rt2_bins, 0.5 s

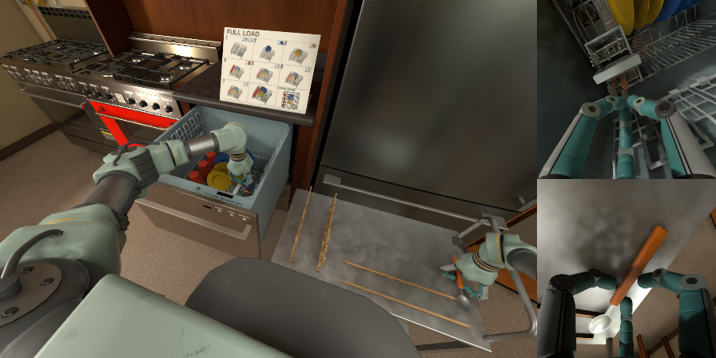R 519 -521 167, -1 -17 -99, -7 -98 17, 33, tips 0 -23 131, 22 12 132, -22 12 133. L 572 305 311, 11 0 -99, 99 9 11, 1, tips 0 10 147, 6 -5 146, -6 -5 146. Base. Head 20 48. Camera 99 28 923, 63 23 -74, 34 -94 0

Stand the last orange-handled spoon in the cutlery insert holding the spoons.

0 128 128 128 128 128 128 221 128 131 128 123 126 128 133 125 128 127 127 84 130 124 154 255 128 130 129 130 127 129 127 127 129 128 128 128 128 128
